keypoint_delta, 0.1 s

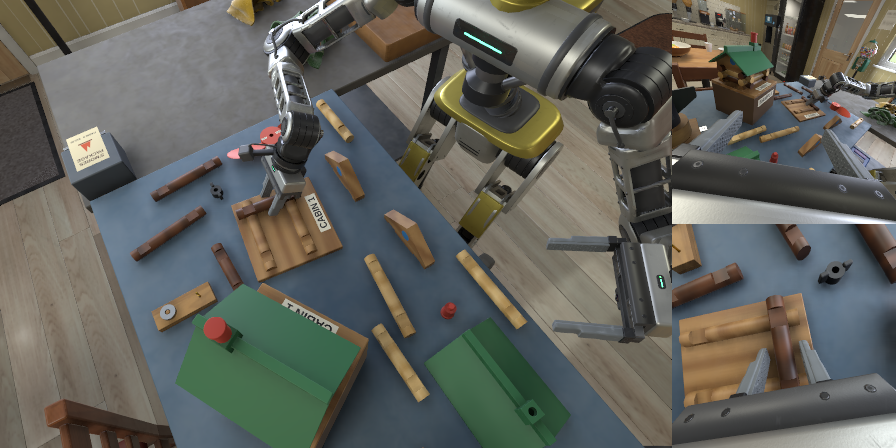R -178 742 467, -43 88 -19, -42 -1 91, 42. L 285 529 191, -96 23 18, 19 1 98, 110. Base. Camera 771, -4 88 48, 100 4 0

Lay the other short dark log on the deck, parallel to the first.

R499482509522499487497497471 L500500500 B500500500
